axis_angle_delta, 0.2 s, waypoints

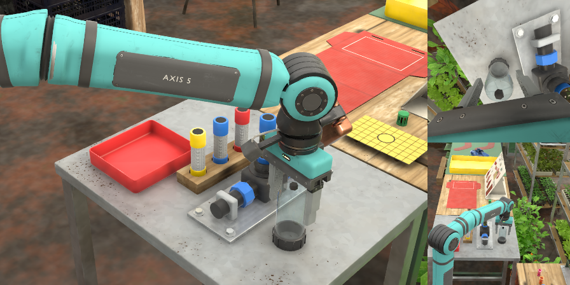R 593 -249 82, 0 0 -100, -8 100 0, 72. Camera 24 -880 762, 45 70 -55, 84 -54 1

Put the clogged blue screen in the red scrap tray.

position: 0.0 0.2 6.0; rotation: -0.69 -0.66 0.31 0.1
